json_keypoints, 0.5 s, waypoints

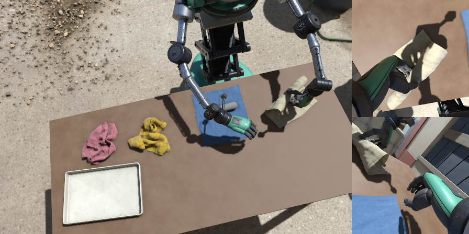R 705 -88 873, 25 39 -88, 47 75 47, 24, tips 15 27 124, 21 66 125, 4 66 125, -13 67 122, -27 69 109. L 576 167 873, -72 -26 -64, -62 -17 77, 24, tips 18 -25 125, 21 -65 127, 4 -64 127, -12 -58 121, -28 -56 109. Base. Camera 1146 -445 2154, -42 3 -91, 21 97 -7
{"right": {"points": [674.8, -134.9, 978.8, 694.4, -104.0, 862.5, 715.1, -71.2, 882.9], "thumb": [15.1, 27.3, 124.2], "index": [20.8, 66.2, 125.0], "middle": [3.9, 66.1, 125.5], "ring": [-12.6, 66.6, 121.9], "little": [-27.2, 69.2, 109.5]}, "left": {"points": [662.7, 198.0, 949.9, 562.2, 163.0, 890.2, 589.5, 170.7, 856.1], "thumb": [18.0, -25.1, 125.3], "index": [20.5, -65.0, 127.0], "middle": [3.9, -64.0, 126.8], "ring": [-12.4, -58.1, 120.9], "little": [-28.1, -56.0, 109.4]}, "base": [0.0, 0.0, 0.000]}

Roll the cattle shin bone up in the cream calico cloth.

{"right": {"points": [674.7, -134.9, 978.7, 694.3, -104.1, 862.2, 715.1, -71.0, 882.9], "thumb": [15.0, 26.6, 124.4], "index": [20.7, 67.0, 124.9], "middle": [3.7, 66.9, 125.6], "little": [-27.7, 68.5, 109.8]}, "left": {"points": [662.8, 197.7, 954.2, 566.5, 163.9, 889.5, 584.8, 169.1, 866.4], "thumb": [18.0, -54.0, 116.3], "index": [19.8, -45.3, 120.6], "middle": [3.8, -52.4, 122.4], "ring": [-12.8, -57.5, 120.7], "little": [-27.1, -55.0, 109.4]}, "base": [-0.1, 0.0, 0.000]}
